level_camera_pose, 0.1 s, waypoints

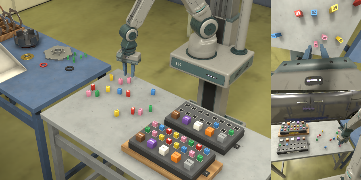R -31 1053 1679, 0 100 -1, -92 0 39, 29. Camera 1107, 0 57 82, 100 0 0
R492763670500600499408500539029

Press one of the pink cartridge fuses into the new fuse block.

R492766670
